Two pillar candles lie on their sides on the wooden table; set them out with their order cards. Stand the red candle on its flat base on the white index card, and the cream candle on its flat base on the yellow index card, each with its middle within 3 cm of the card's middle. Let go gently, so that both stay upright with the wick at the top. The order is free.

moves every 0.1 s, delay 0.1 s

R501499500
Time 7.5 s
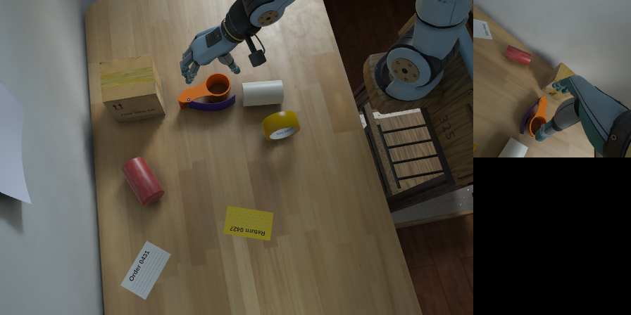C572 R484693367500600500402500481096t515488623i521606624m504606625r487607622l472604602e583581389

R504500501500498500500t500503501i500497501m500496500r500496500l500497501
R510502503501494500500t500505501i500495501m500495500r500495500l500497502
R515504504502489500500m500495500r500495500
R517505504502485501500t500504501i500496500m500495500r500496500
R518506505502481501500t500505501i500498500m500499500l500497501
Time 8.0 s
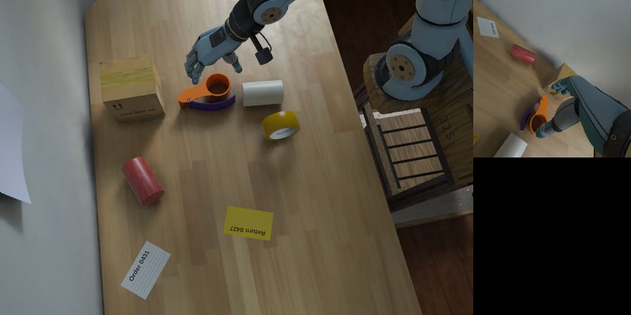C572 R488695369500600502404500471092t515493624i521600625m504601625r488601622l472602604e584581395

R520507505502479501500t500513502i500494501m500497500l500497501
R522508506503477501500t500501500i500499500m500499500l500499501
R524509506503477502500t500505501i500496501m500497500
R525510507502477502500t500494499i500502500m500499500l501498501
R526511507502477502500t500496499m500501500l500499500
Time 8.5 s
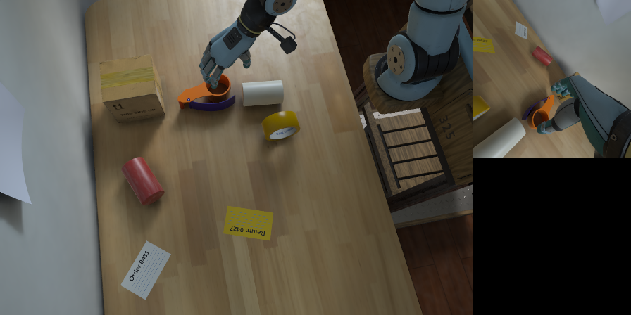C572 R497699371496600505419500441082t515500626i521596626m504597625r488599622l472599605e588587417

R526512507502477502500m500501500
R527513507502476502500i500501499
R526514507502477503500l500501500
R526515507502477503500
R525516507502477503500
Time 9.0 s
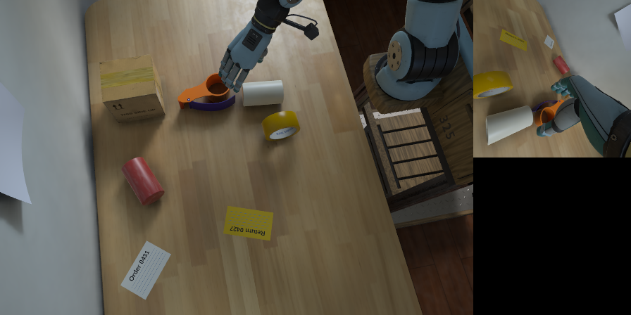C572 R508705375490599506444500417088t515495624i521598625m504598625r488599622l472599605e592600440

R524516507502477502500
R523517507501477502500
R521517507501477503500
R519517506501476503500
R517517505501477503500
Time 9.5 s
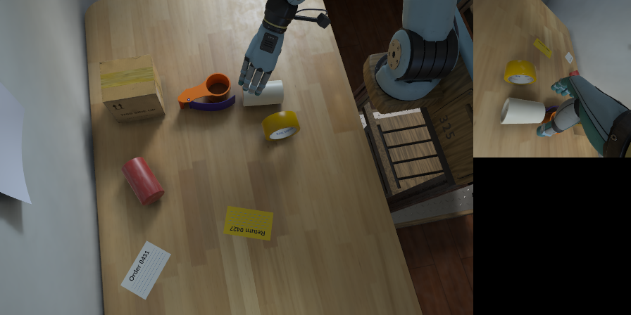C572 R517712378484599504476500403088t515495624i521598625m504598625r488599622l472599605e593618459

R515517504500478503500
R512516503500479503500
R509516502500482502500
R506516501501486501500
R504514500500491501500
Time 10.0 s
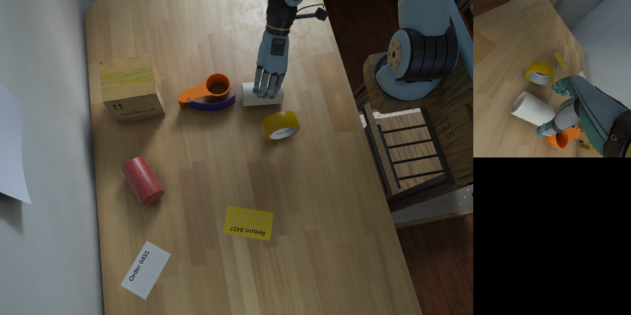C572 R521720380480598499505500400088t515495624i521598625m504598625r488599622l472599605e591635469

hold
hold
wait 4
R501498499
hold
hold
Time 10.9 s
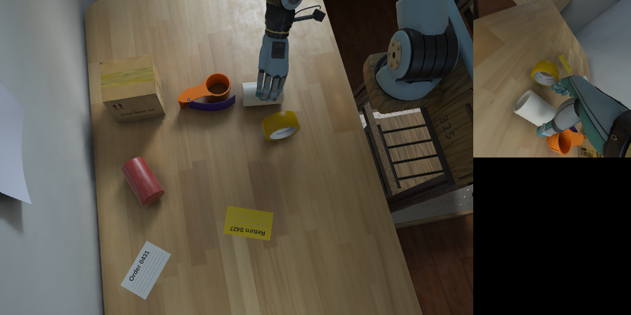C572 R522722379479598498509500400088t515495624i521598625m504598625r488599622l472599605e590638470

hold
R500514500
R499529500
R499539500
R499539499
R499531499
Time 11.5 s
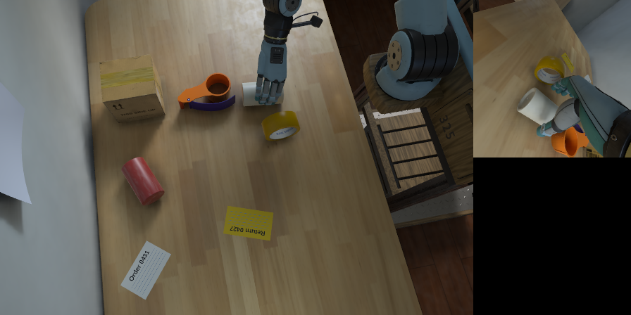C572 R521731380479598498509499400088t515495624i521598625m504598625r488599622l472599605e585641470

R499523499
R499512499
hold
hold
R501499500
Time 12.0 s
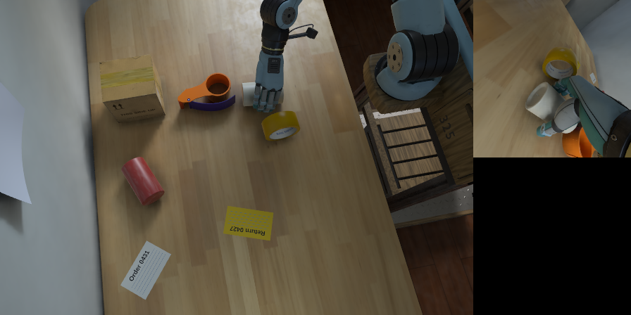C572 R520739379479598498509499400088t515495624i521598625m504598625r488599622l472599605e581643470

hold
Rt500501500i500497500m500498500r500499500
Rt500505500i500493500m500495500r500495500l500498501
Rt500508500i500491500m500492500r500492500l500495502
Rt500510500i500490500m500490500r500490500l501492503
Rt500511500i500489500m500489500r500489500l501492503
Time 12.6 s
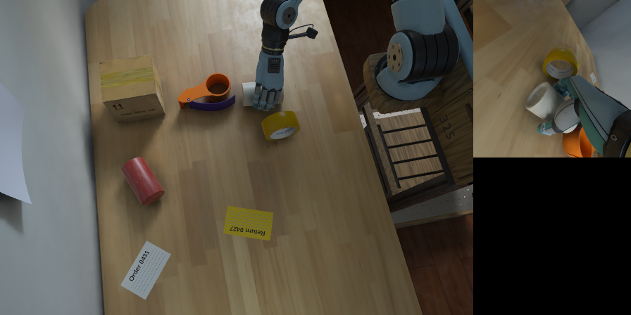C572 R521739380479598498509500400072t515503625i521589625m504591625r488592622l472594607e581643470

Rt500511500i500489500m500489500r500489500l500492502
Rt500501500i500501500m500489500r500489500l500491501
Rt500506500i500497500m500500499r500499500l500493500
Rt501522498i500490499m500499499r500499500
Rt502538494i499482498m500496498r500497499
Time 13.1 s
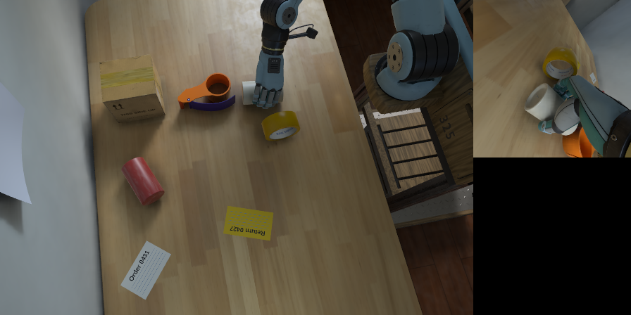C572 R521739380479598498509500400063t516506624i521583625m504584625r487584622l473582609e581643470

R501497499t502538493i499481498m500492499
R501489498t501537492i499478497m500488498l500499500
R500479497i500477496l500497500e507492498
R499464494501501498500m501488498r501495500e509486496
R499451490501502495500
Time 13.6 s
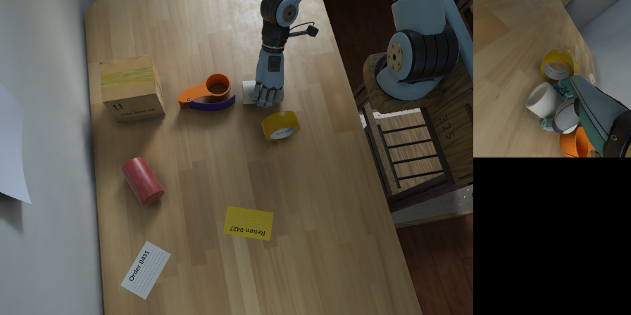C572 R520734379480598498509500400058t516510625i521583625m504584625r487583621l473580609e583641470

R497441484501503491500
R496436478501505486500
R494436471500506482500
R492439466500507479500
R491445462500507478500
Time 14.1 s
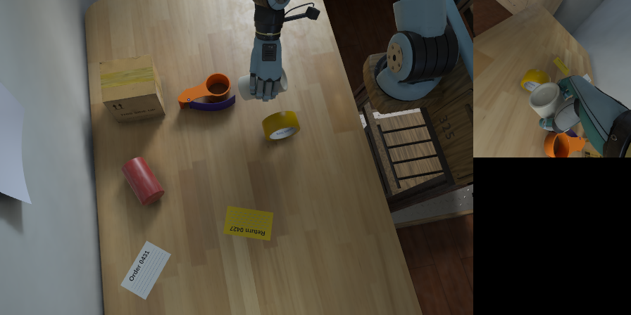C572 R519708370501600500502500400058t516510625i521582625m504584625r488583622l473579609e578628462

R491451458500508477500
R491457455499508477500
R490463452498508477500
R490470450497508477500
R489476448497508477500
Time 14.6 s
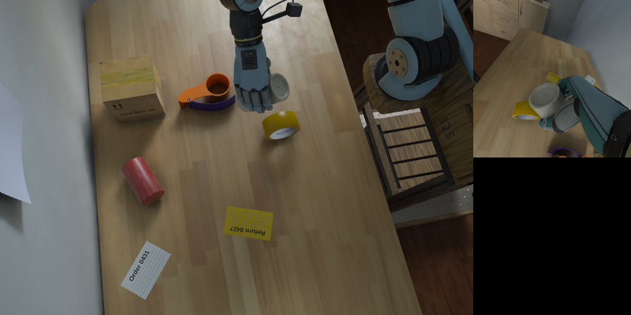C572 R516690350535594496490500400058t516510624i521582625m504584625r488583622l473579609e560621448

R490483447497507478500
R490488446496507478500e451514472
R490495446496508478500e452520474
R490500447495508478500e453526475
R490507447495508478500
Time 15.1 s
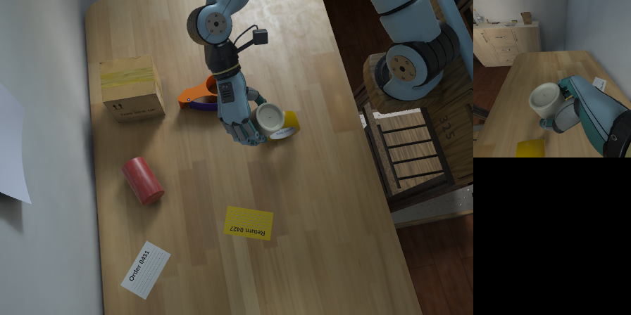C572 R512686327563576487479500402058t515510624i521582625m504584625r488583622l473579609e539627435

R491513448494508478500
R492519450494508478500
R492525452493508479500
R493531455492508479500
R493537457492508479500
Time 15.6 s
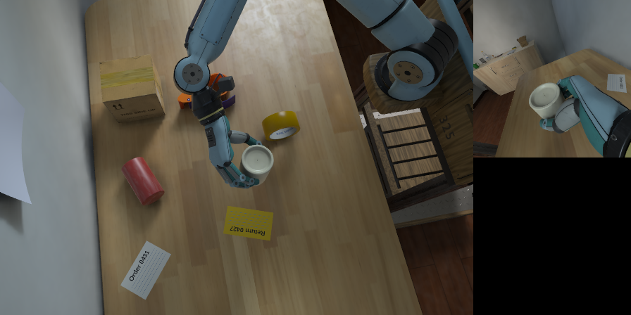C572 R509694305582550472468500405058t514510624i521582625m504584625r488583622l473579609e521645424

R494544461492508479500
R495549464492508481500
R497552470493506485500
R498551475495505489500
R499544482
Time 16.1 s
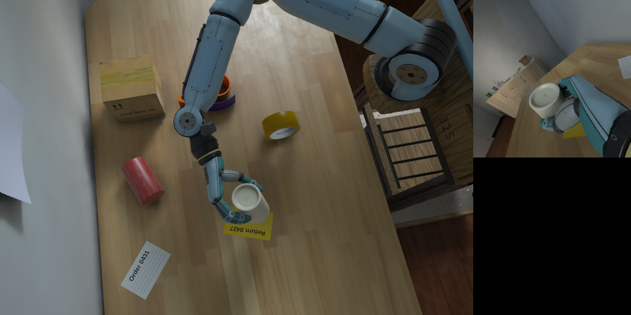C572 R507714289589523460459500409058t514510624i521582625m504584625r488583622l473579609e510674417

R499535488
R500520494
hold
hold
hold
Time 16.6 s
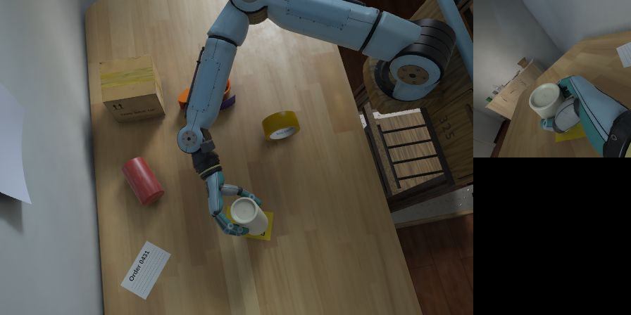C572 R507723286589521459458500409058t514510624i521582625m504584625r488583622l473579609e508682414

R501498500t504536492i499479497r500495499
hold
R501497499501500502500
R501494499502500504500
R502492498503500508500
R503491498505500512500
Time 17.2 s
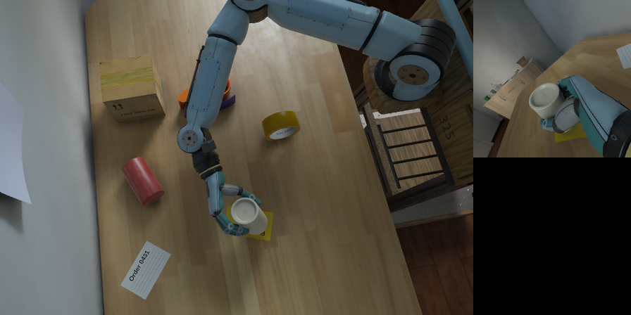C572 R507722286588525459458500409058t514510624i521582625m504584625r487583621l473579609e508679414

R503494498507500515500
R503498498508500517500
R503504498507500515500
R502508498505500512500
R502511499503500507500
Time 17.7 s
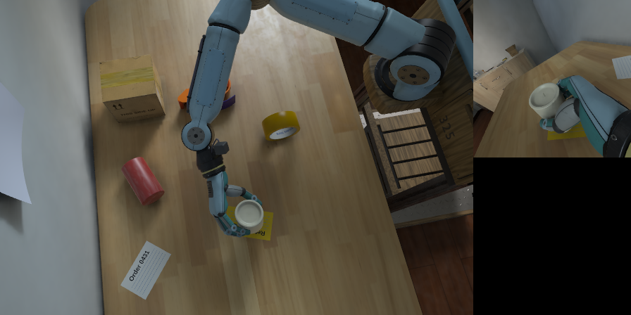C572 R508724285580547463458500409058t515510624i521582625m504584625r487583621l473579609e509666412

R501513499502500504500
R501512500
R501510500
R500507500
R500504500
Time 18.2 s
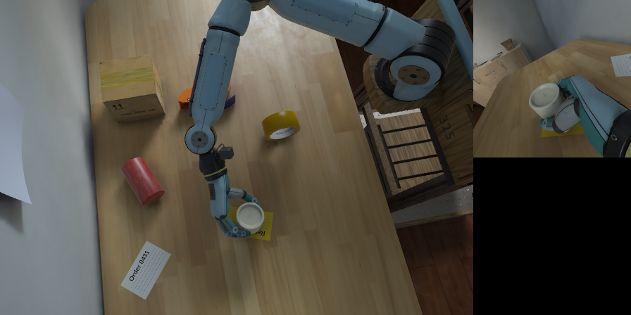C572 R508729285578550464458500409058t515510624i521582625m504584625r487583621l473579609e508667411

R500502500
hold
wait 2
R501501499t502519498i500489499m500494499r500498500
Rt499500500i499500500m499500500r499500500
Rt500499500i500501500m500501500r500501500l500501500
